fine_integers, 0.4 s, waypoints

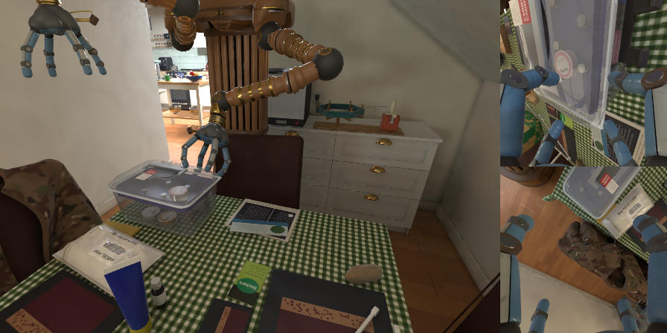R 766 -241 522, 5 5 -100, 98 -20 4, 195, tips 0 -110 179, 109 0 179, 0 109 179, -109 0 179. L 645 142 171, 63 -4 -78, -60 -67 -44, 110, tips 0 64 179, 64 0 179, 0 -65 179, -65 0 179. Camera 1386 584 572, -86 -29 -42, -32 95 -1
76633,-24110,52175,-24236,-19896,-1126,19540,0,-10957,17894,10937,2,17899,1,10938,17899,-10937,2,17900,64477,14192,17112,-25144,11395,-9146,10955,0,6435,17856,6421,-17,17877,38,-6480,17876,-6501,17,17916

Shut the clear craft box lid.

76631,-24092,52179,-24235,-19895,-1149,19540,0,-10955,17894,10935,2,17900,1,10935,17900,-10935,2,17900,63821,14226,16672,-25159,11388,-9149,10937,0,6444,17955,6450,-11,17878,32,-6558,17876,-6487,17,17923
